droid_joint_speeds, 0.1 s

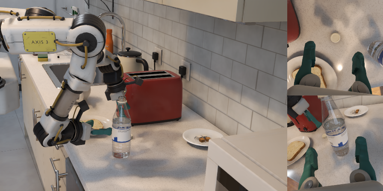R joints 21 78 12 130 -38 -92 153, 398 -94 133, 89 41 -21, 42 -91 0, 72. L joints -56 83 -59 92 -79 -47 107, 546 75 110, 31 -7 -95, -49 -87 -10, 70. Torso joints 897. Camera 79 -1200 627, 37 87 -32, 92 -38 4

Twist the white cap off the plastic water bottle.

[0.00, 0.00, 0.00, 0.00, 0.00, 0.00, 0.00, 0.00, -0.17, -0.21, -0.04, 0.35, 0.16, 0.05, -0.21, 0.03, 0.000]
